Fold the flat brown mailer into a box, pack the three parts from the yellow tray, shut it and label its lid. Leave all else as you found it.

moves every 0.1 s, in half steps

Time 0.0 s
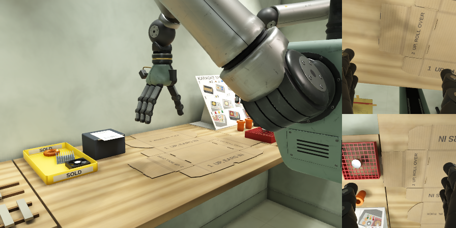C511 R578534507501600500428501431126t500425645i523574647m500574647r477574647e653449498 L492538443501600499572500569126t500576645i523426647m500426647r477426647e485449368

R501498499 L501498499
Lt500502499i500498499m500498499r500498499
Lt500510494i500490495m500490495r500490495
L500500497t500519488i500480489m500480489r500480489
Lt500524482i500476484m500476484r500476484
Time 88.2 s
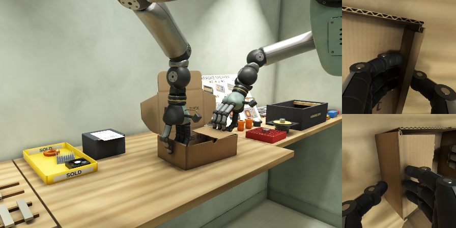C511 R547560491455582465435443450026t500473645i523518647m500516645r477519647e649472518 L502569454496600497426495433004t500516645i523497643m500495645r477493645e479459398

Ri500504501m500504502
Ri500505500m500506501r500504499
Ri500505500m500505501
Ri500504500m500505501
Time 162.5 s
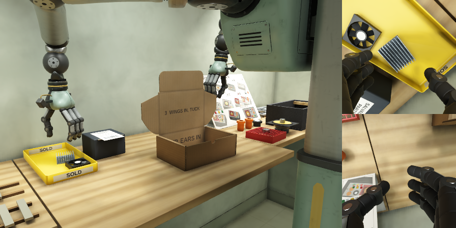C511 R548534544487599491421485440027t500476645i523521646m500521646r477522647e628439550 L407558460500600500406500535080t500549645i523452646m500452647r477452647e434458397

L492500497500584500500
L490502495500584500500
L492510494500584500500
L490512492501578501500
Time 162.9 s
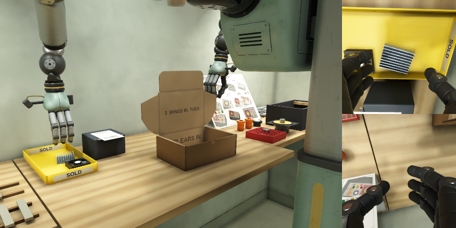C511 R548534544487599491421485440027t500476645i523521646m500521646r477522647e628439550 L405560459501600500444500583080t500549645i523452646m500452647r477452647e434455398

L495510494500550500500
L500502497499518501500
hold
hold
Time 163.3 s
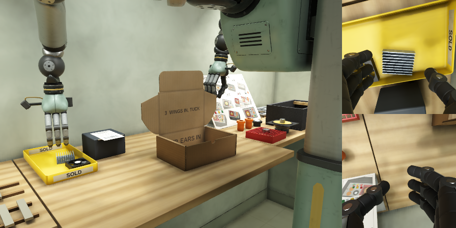C511 R548534544487599491421485440027t500476645i523521646m500521646r477522647e628439550 L404561459500600500457500590080t500549645i523452646m500452647r477452647e434455399

hold
hold
L503492500501466499500t500495500i500504500m500503500r500504500
L507486502501430499500t500494500i500505500m500505500r500505500
L510486502500416500500i500505500r500505500
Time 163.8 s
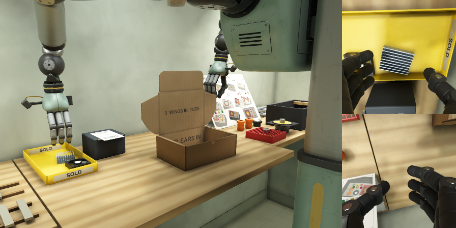C511 R548534544487599491421485440027t500476645i523521646m500521646r477522647e628439550 L405560459501600500436500577075t500547645i523454646m500454647r477454647e434456398

L510490502500418500500t500497500i500505500m500505500r500505500
Re494500500 L510492502500416500500m500504500r500504500e500506503
L510496502500414500500t500498500e500506506
L511498503500416500500t500495500i500503500m500502500r500502500
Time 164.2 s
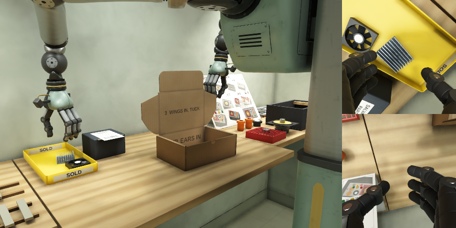C511 R548534544487599491421485440027t500476645i523521646m500521646r477522647e628439550 L406558460500600500403500525068t500544645i523459646m500459647r477459647e434458397

L513504502500416500500t500499500i500501500m500501500r500501500
L511510503501416499500t500497500i500502500m500502500r500502500
L511514503501420499500t500501500i500499500m500501500r500501500
L508510500500450500500m500500499r500499500
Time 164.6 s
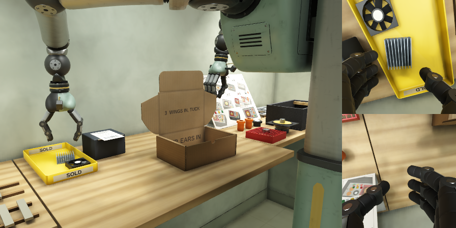C511 R548534544487599491421485440027t500476645i523521646m500521646r477522647e628439550 L408561461500600500407500464064t500541645i523460646m500460647r477460647e434462397

Lt500501500i500499500m500499500r500499500
hold
hold
L499492499500534500500t500503500i500497500m500497500r500497500
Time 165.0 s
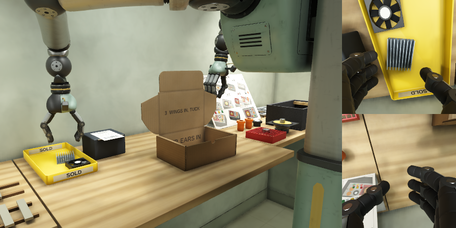C511 R548534544487599491421485440027t500476645i523521646m500521646r477522647e628439550 L409561461500600500410500457065t500542645i523460646m500459647r477460647e434462397

L494486497500568500500t500507500i500493500m500494500r500493500
L493484495500582500500t500508500i500492500m500493500r500492500e500478508
L495488494500584500500
L496492496501584501500
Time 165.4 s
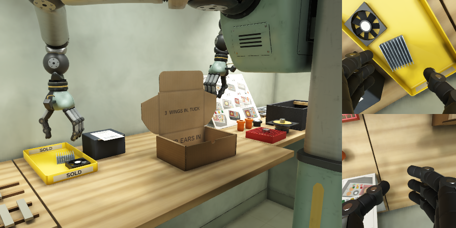C511 R548534544487599491421485440027t500476645i523521646m500521646r477522647e628439550 L407559460500600500401500512078t500549645i523452647m500453647r477452647e434458397

L496496496501582501500i500499500r500499500
L492498494499584501500
L492504494499582501500
L490510495500584500500
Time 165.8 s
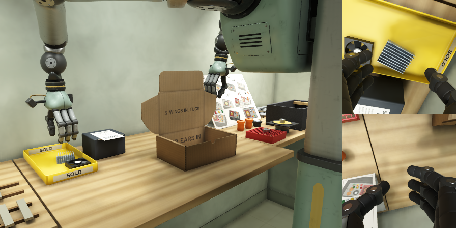C511 R548534544487599491421485440027t500476645i523521646m500521646r477522647e628439550 L405559460500600500426500568080t500550645i523452646m500452647r477452647e434456398

L490512495500578500500e501494516
L496508496500548500500e501494513
Le501496510
L501498499501502501500
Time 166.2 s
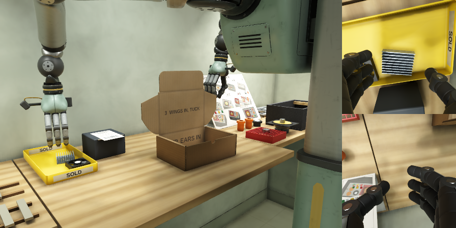C511 R548534544487599491421485440027t500476645i523521646m500521646r477522647e628439550 L404561459501600500456500590080t500550645i523452646m500452647r477452647e434455399

hold
hold
L506492500500466500500
L510486502500430500500
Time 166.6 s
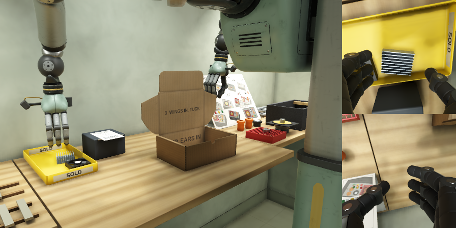C511 R548534544487599491421485440027t500476645i523521646m500521646r477522647e628439550 L404561459500600500448500586080t500550645i523452646m500452647r477452647e434455399

L510486502500416500500
L510488502500416500500
L510492502500416500500
L510496502501416499500
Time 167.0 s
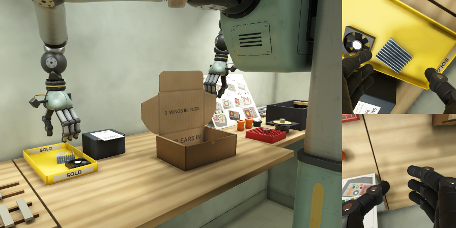C511 R548534544487599491421485440027t500476645i523521646m500521646r477522647e628439550 L406558460500600500408500539080t500550645i523452646m500452647r477452647e434458397

L510500502501416499500
L511502503501418499500
L513510502500418500500e500514508
L513514502500422500500e501510510
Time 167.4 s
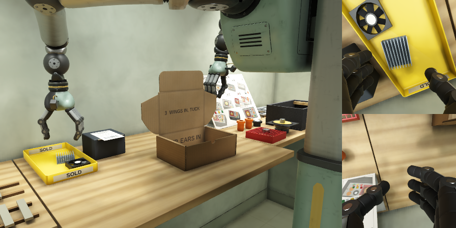C511 R548534544487599491421485440027t500476645i523521646m500521646r477522647e628439550 L408560461500600500403500478080t500550645i523452646m500452647r477452647e434461397

L508508503500452500500e502510509
L504500502500482500500
hold
L501498499
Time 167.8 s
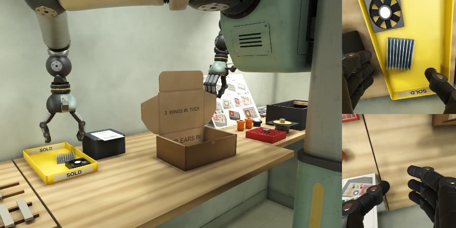C511 R548534544487599491421485440027t500476645i523521646m500521646r477522647e628439550 L409561461500600500410500457080t500550645i523452646m500452647r477452647e434462397

L501498499500506500500
L499492496500536500500
L496486496500568500500
L493486495500582500500
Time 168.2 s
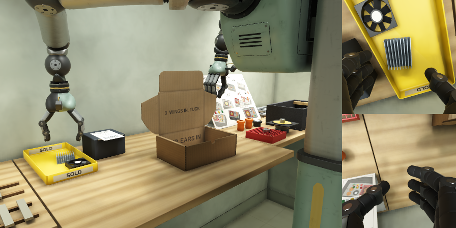C511 R548534544487599491421485440027t500476645i523521646m500521646r477522647e628439550 L408560461500600500402500481080t500550645i523452646m500452647r477452647e434461397

L494488497500584500500
L496492496500584500500e501480510
L495494494499584501500
L493498495500584503500
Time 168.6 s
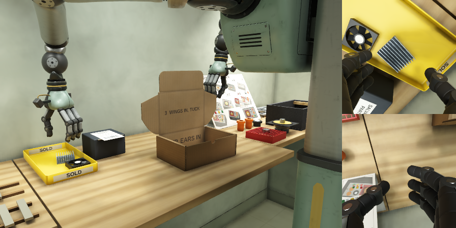C511 R548534544487599491421485440027t500476645i523521646m500521646r477522647e628439550 L407558460500600500406500535080t500550645i523452646m500452647r477452647e434457398

L493504495500584500500
L490510495500584500500
L490514495500578500500
L496510496500550500500
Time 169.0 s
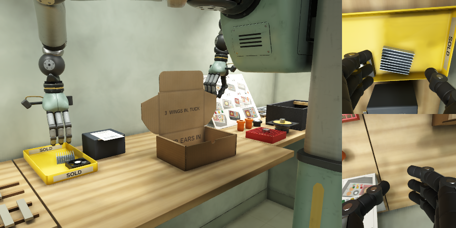C511 R548534544487599491421485440027t500476645i523521646m500521646r477522647e628439550 L404561459501600500451500587080t500550645i523452646m500452647r477452647e434456399

hold
hold
hold
hold
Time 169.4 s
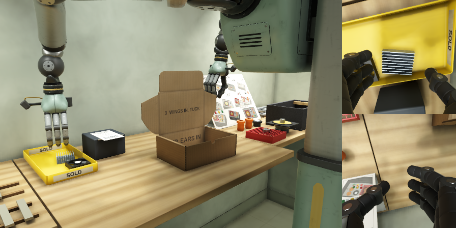C511 R548534544487599491421485440027t500476645i523521646m500521646r477522647e628439550 L404561459501600500457500590080t500550645i523452646m500452647r477452647e434456399

L504492499501464501500t500498500i500502500m500502500r500502500
L508486500500430500500t500494500i500505500m500505500r500505500
L511486501500416500500t500495500
L510490502500416500500i500505500m500505500r500505500e497506503
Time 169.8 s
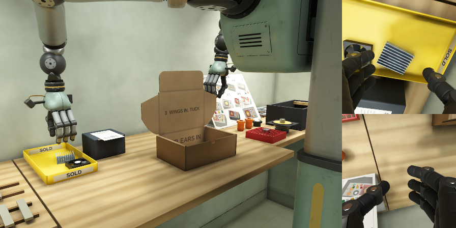C511 R548534544487599491421485440027t500476645i523521646m500521646r477522647e628439550 L405559460500600500419500559072t500546645i523456646m500456647r477456647e434457397

L510492502501414499500t500498500i500504500m500504500r500504500e499506501
L510494502501414499500t500498500e499510501
L511500501500414500500t500498500i500502500r500502500e500516503
L513504502500416500500t500498500e500516506
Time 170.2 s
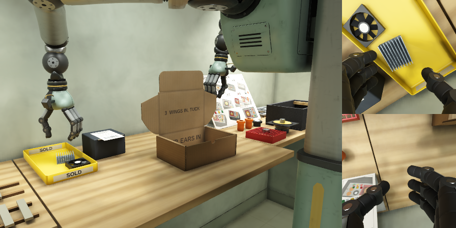C511 R548534544487599491421485440027t500476645i523521646m500521646r477522647e628439550 L407558460500600500400500507068t500545645i523459646m500459647r477459647e434459396

L514510503500416500500t500492500i500505500m500505500r500505500e501520507
L511512503500422500500t500498500i500501500m500501500r500501500e501518510
L510510502501452499500t500494500i500503500m500503500r500503500
L504502502501482499500t500501500i500498500m500498500r500498500
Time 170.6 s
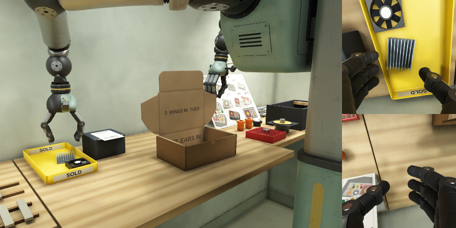C511 R548534544487599491421484440027t500476645i523521646m500521646r477522647e628439550 L409561461500600500411500455061t500540645i523461647m500462647r477461647e434462397

hold
hold
L499492496499536501500t500502500i500499500r500499500
L496486496499570501500t500505500i500496500m500496500r500496500
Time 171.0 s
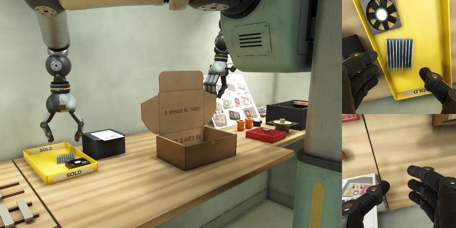C511 R548534544487599491421485440027t500476645i523521646m500521646r477522647e628439550 L408560461500600500404500471064t500541645i523459646m500460647r477460647e434462397

L494484497500584500500t500508500i500493500m500493500r500493500
L493488495500584500500t500508500i500493500m500492500r500493500
L493492495500584500500i500495500r500495500e501482510
L493494495501586501500
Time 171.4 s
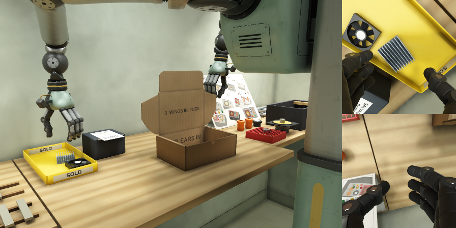C511 R548534544487599491421485440027t500476645i523521646m500521646r477522647e628439550 L407559460500600500403500526078t500548645i523453647m500453647r477453647e434458397

L493498495501584501500
L492504494499584501500
L490510495499584501500
L492514494500578500500
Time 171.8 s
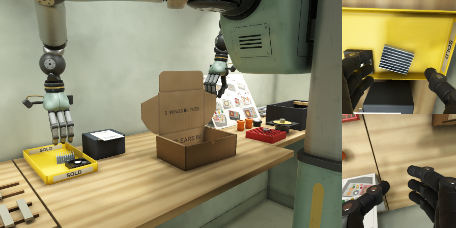C511 R548534544487599491421484440027t500476645i523521646m500521646r477522647e628439550 L405560459500600500438500578080t500550645i523452647m500452647r477452647e434456398

L496508496500548500500
L500502497500518500500
L501498499
hold
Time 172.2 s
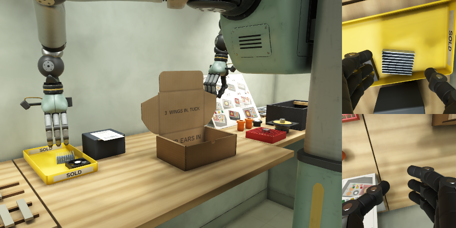C511 R548534544487599491421485440027t500476645i523521646m500521646r477522647e628439550 L404561459501600500456500590080t500550645i523452647m500452647r477452647e434456399

L501496499501494501500t500497500i500502500m500501500r500501500
L506492500501466501500t500494500i500505500m500505500r500505500
L508488500500434500500e500502503
L510486502499418499500t500497500i500505500m500505500r500505500e498504507
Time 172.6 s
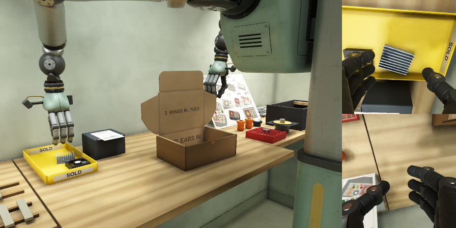C511 R548534544487599491421485440027t500476645i523521646m500521646r477522647e628439550 L405559459500600500430500571072t500545645i523456647m500456647r477456647e434456398

L510490502500416500500t500498500i500504500m500505500r500504500e500510503
L510494502500416500500e500512503
L510494502501418499500t500497500m500502500e501508501
L510498502501416499500t500495500i500503500m500503500r500503500
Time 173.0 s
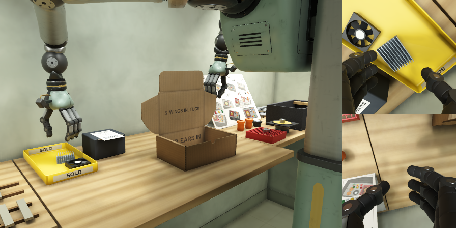C511 R548534544487599491421485440027t500476645i523521646m500521646r477522647e628439550 L406558460500600500401500516067t500543645i523459647m500459647r477459647e434458397

L513504502500418500500t500499500i500501500m500501500r500501500
L514510503500416500500t500498500i500502500m500502500r500502500
L513514502500422500500t500501500i500499500m500499500r500499500
L508508500500452500500
